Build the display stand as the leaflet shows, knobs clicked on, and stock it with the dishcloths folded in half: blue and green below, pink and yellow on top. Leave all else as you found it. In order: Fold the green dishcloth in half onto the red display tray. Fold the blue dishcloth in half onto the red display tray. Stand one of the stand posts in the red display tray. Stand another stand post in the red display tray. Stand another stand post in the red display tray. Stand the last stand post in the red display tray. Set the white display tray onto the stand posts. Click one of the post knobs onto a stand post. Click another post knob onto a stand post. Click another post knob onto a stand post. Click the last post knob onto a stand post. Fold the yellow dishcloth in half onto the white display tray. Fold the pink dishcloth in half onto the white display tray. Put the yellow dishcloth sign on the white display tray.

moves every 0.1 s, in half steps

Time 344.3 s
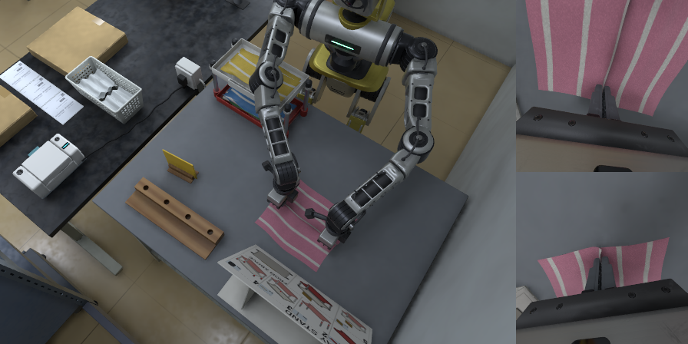C563 R521808377500600500562500579002e507735445 L557807345500600500562500579002e610740392

hold
hold
R499510498 L503510501
hold
hold
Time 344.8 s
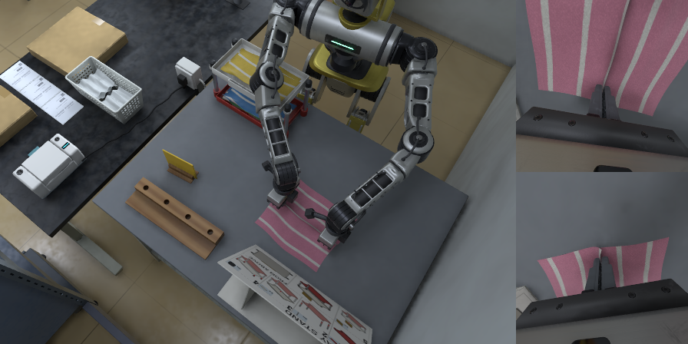C563 R521808377500600500562500579002e507735445 L557807345500600500562501579002e611740392

hold
hold
R500508500
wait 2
R499510498
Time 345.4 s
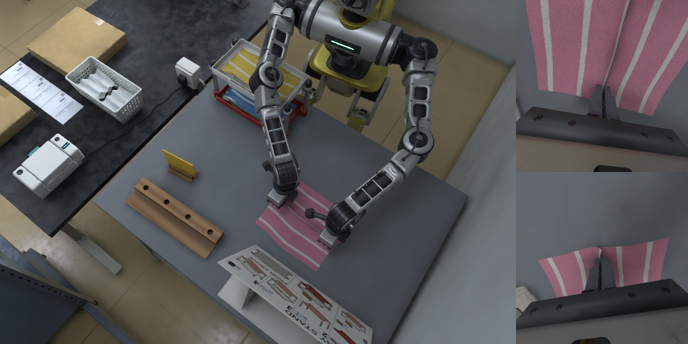C563 R521808377500600500562500579002e507735445 L557807345500600500562500579002e611740392

hold
hold
R500506500 L502508499
R500502500 L502504499
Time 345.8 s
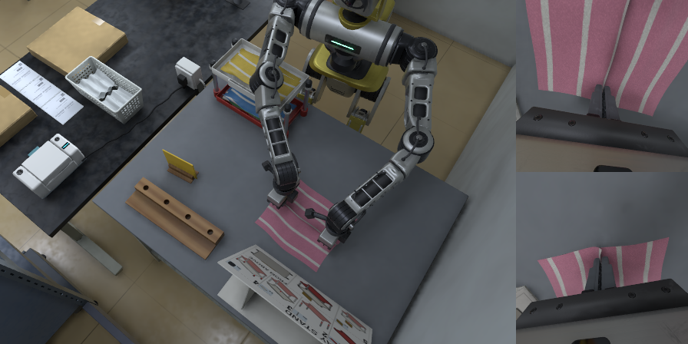C563 R521808377500600500562500579002e507735445 L557807345500600500562500579002e611740392

R499496498 L503496501
R499486498 L503488501
R500476500 L500478500
R498474501 L500474500
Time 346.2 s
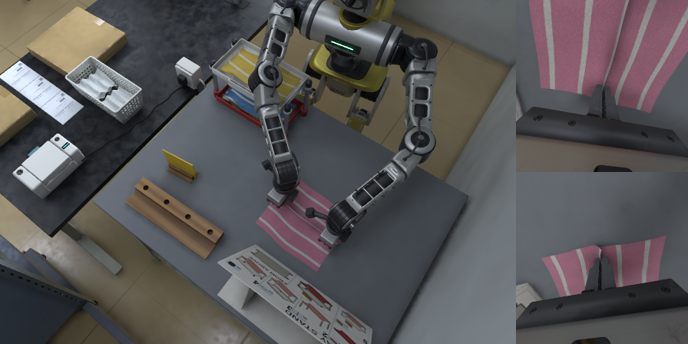C563 R521805376500600500562500579002e506733445 L558805345500600500562500579002e611739391

R498474501 L500474500502500499500
R500472500501500502500 L500472500
R501470502 L501470502
R501470502 L503470501
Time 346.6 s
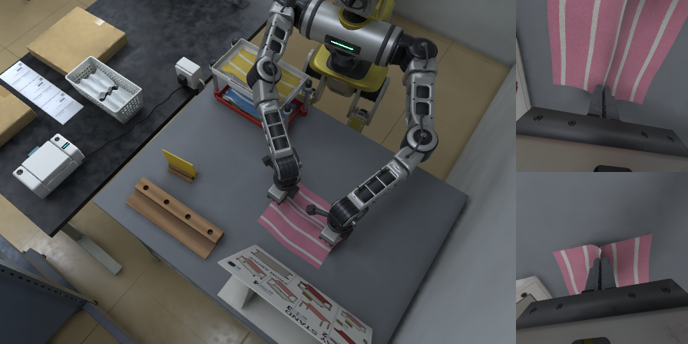C563 R521798376500600500562500579002e505729445 L558798345500600501562499579002e612736391

R501468502 L503468501
R501468502 L503468501
R501464502 L503466501
R501464502 L502464504e506476498
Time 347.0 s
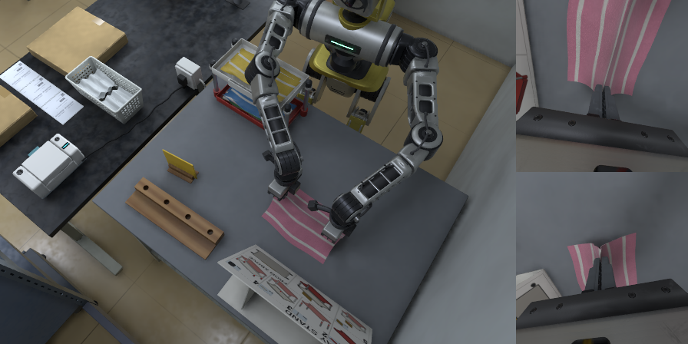C563 R521791377500600500562500579002e504724446 L558791345500600501562499579002e613733391

R501462502 L502462504
R502462504 L503460503
R502460504 L503460503
R501458502 L502458504
